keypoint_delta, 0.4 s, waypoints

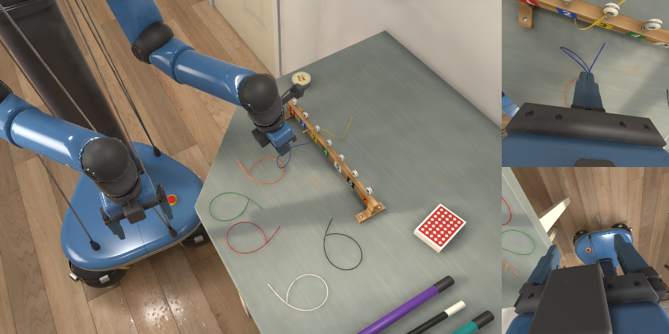R -286 789 419, 0 100 0, -92 0 -40, 94. L 9 824 617, 19 97 13, 54 0 -84, 0. Camera 1676, -7 82 57, 100 8 0

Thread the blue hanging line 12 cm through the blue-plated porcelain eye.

L540524451468507480469507480
